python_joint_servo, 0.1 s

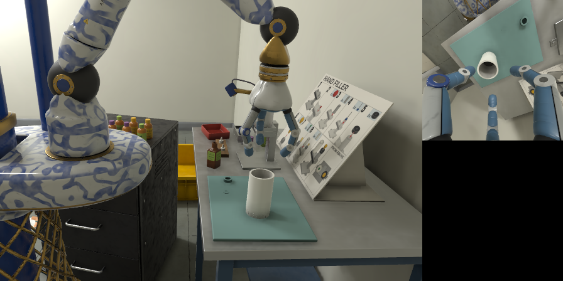R joints 10 23 -9 101 5 56 -50, 492 -128 970, -1 2 -100, 87 49 0, 71, tips 0 -44 147, 38 22 147, -38 22 146. Torso joints 518. Base. Camera 296 -801 1234, 11 93 -35, 99 -9 5
arm.servo_j([0.175, 0.404, -0.152, 1.770, 0.089, 0.983, -0.879])
arm.gripper.move(0.071)
arm.move_thumb(0.000, -0.044, 0.147)
arm.move_index(0.038, 0.022, 0.147)
arm.move_middle(-0.038, 0.022, 0.146)
torso.move(0.518)
base.move(0.000, 0.000, 0.000)

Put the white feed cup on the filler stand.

arm.servo_j([0.166, 0.433, -0.187, 1.796, 0.109, 0.927, -0.916])
arm.move_thumb(0.000, -0.043, 0.147)
arm.move_index(0.037, 0.021, 0.147)
arm.move_middle(-0.038, 0.022, 0.147)
